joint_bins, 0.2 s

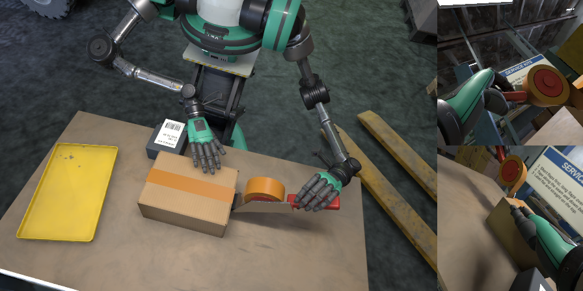R joints 64 28 -91 116 6 -58 68, 429 103 77, 28 20 -94, 75 56 34, 30, tips 56 104 74, 27 143 97, 4 154 102, -18 144 98, -40 123 85. L joints 8 35 21 82 139 -55 -98, 550 405 208, 81 -48 -34, -25 24 -94, 17, tips 11 -26 125, 21 -55 124, 4 -60 125, -12 -54 119, -27 -60 108. Torso joints 255. Base. Camera 906 240 875, -55 -12 -83, -32 94 8

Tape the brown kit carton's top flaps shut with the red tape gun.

128 128 128 128 128 128 128 39 128 128 128 128 129 127 128 128 128 127 129 127 128 128 128 128 128 128 129 128 129 129 5 128 128 128 128 128 128 128 128 128 128 128 128 128 128 128 128 128 128 128
